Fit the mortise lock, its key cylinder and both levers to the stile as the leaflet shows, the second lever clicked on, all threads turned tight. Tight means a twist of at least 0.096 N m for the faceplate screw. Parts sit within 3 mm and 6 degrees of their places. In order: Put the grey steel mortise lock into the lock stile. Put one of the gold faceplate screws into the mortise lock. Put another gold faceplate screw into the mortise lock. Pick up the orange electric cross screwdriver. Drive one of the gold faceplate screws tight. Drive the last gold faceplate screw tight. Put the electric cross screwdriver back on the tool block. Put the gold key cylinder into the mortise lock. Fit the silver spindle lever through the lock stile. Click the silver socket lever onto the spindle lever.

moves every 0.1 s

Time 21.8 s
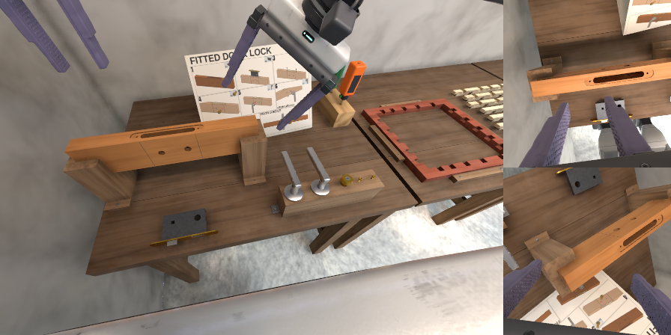C552 R497563337453587514418451529128e600512302 L427540334500600499598500522050e399489267 E490553

R480530468503487486500
R480529468502487487500
R481530468502487487500
R481530468503487486500e458489513
R481529469503487486500e454491512
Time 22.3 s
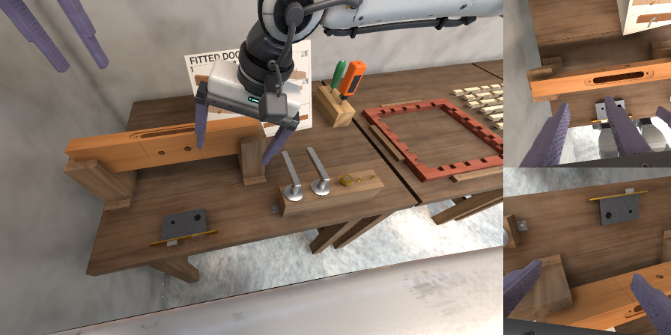C552 R486579319475596510404474504128e581508309 L427540334500600499598501521050e399489267 E490553

R481529469502487487500e450494510
R480530469502487487500
R477532471503488488500
R472535473502490489500
R468536479501492492500
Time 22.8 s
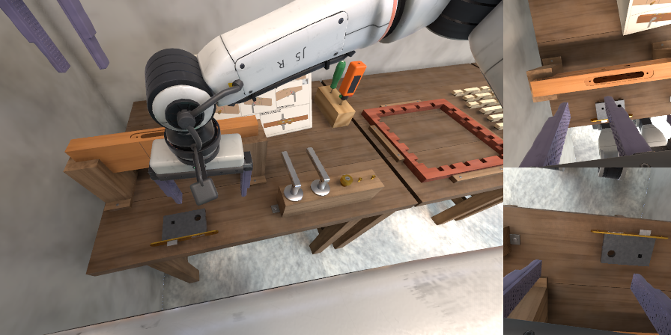C552 R475595305494599511401496484128e550508313 L427540334500600499598500522050e399489267 E490553

R465537485501495496500
R464536491501497498500
R464534495
R469528497
R477520499
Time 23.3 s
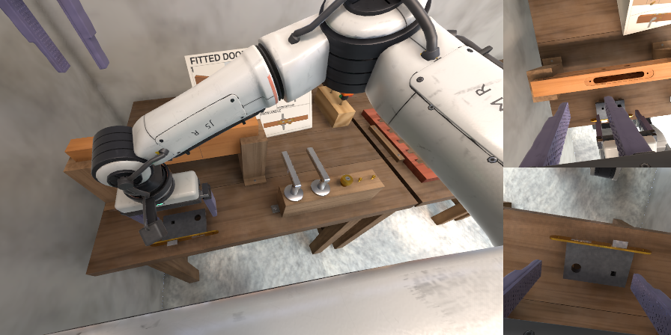C552 R457614299499599511402502478128e525520310 L427540334500600499598500522050e399489267 E490553

R487511500
R495504500
R499501501
hold
R500500500
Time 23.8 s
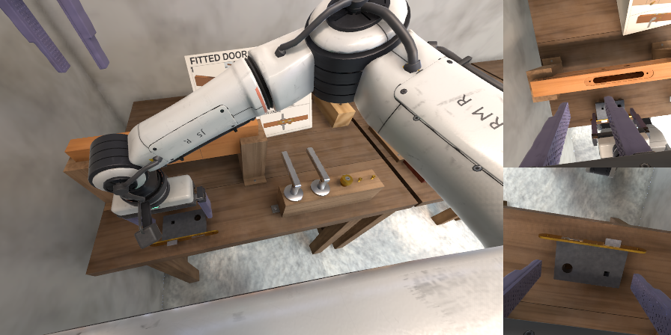C552 R453617299498599512402501478128e522523309 L427540334500600499598500521050e399489267 E490553

Le502496497
Le507490495
Le510486493
Le511486493
Le512486493
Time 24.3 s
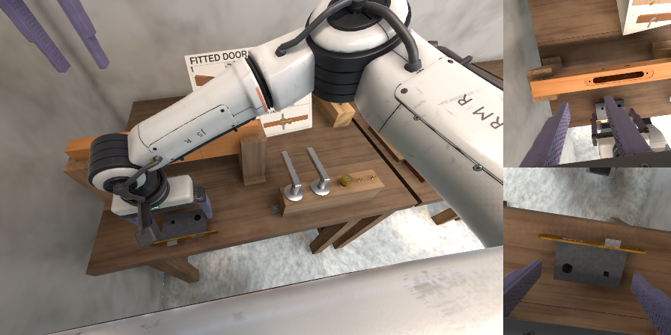C552 R453617299498599512402500478128e522523309 L427540334500600499598500521050e403483265 E490553

Le511488494
hold
hold
hold
R499508501
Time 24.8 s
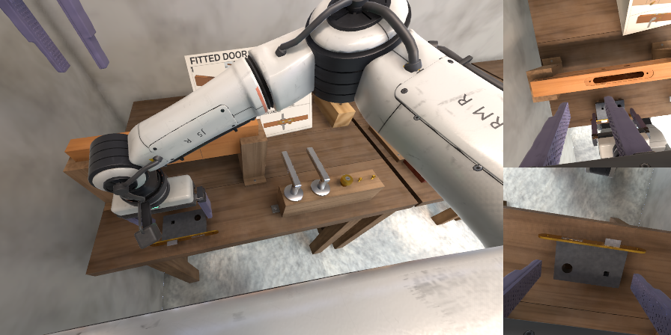C552 R453617299498599512402500478128e522523309 L427540334500600500598500521050e405480263 E490553

R499515502500500501500
R499518502
R499518503
R498517502
R498513502
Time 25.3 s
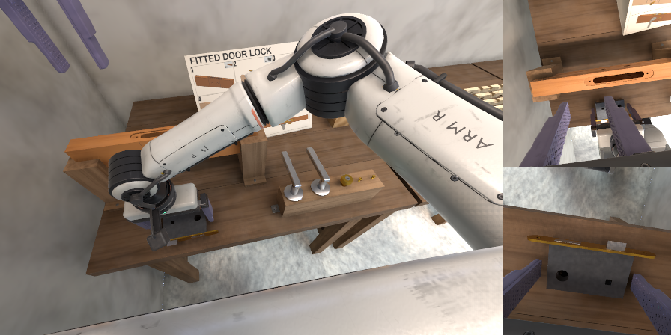C552 R452626300497599512402500478128e521528309 L427540334500600499598500521050e405480263 E490553

R500508501
hold
R500500500
R499500500500501500460
R500500500500501500460
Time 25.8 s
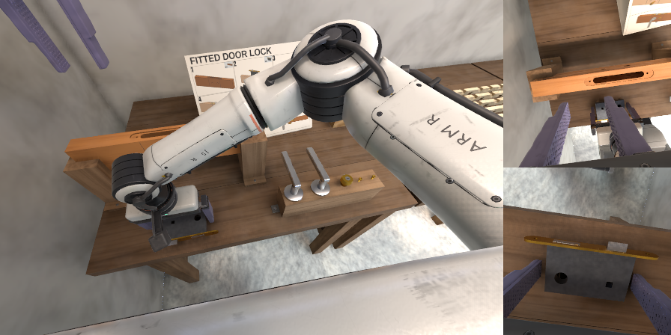C552 R452628301497599512402500479128e520530309 L427540334500600499598500521050e405480263 E490553

R500500500500500500460
hold
hold
R500500499500500500460
R500498499500500501490e501495500
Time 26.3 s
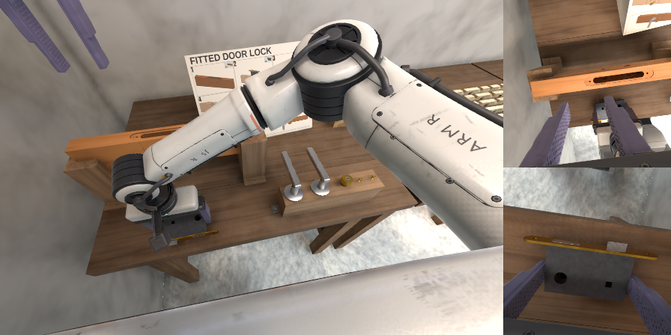C552 R452628301497599512402499479112e520529309 L427540334500600499598500521050e405480263 E490553

R502488498500500500490
R505475498500500500490
R509464496497502501500
R512458496493504501500
R513465498489505502500
